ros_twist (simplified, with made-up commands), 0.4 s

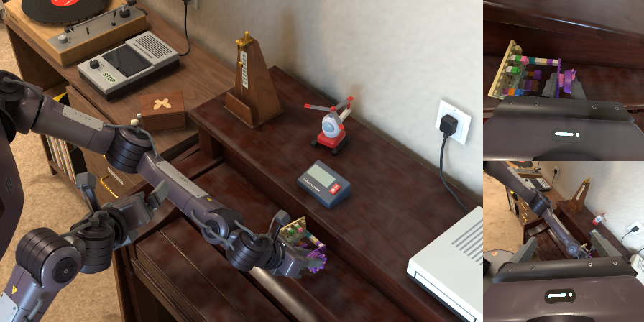R 432 -54 1206, 8 89 -44, 90 13 42, 110. L 756 125 837, 68 43 -60, 62 -77 15, 26. Camera 744 -905 2141, -10 71 -69, 99 10 -4

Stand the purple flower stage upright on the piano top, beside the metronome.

right_twist: {linear: {x: 0.000, y: 0.000, z: 0.000}, angular: {x: 0.00, y: 0.00, z: 0.00}}
right_gripper: {position: 0.110}
left_twist: {linear: {x: -0.052, y: -0.046, z: 0.061}, angular: {x: -0.04, y: -0.03, z: 0.00}}
left_gripper: {position: 0.018}
